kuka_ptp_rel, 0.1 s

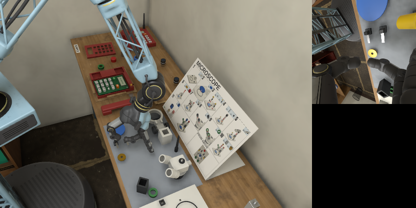R joints 22 40 -21 118 5 50 -8, 380 -313 92, -43 16 -89, 70 -57 -44, 14, tips 0 -20 158, 30 119 162, 0 17 160, -30 123 158. Torso joints 492. Base. Camera 21 -802 933, 51 46 -72, 70 -71 5

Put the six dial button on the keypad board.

PTP_REL {A1 0.04, A2 0.32, A3 0.09, A4 -0.32, A5 0.08, A6 0.02, A7 0.02}
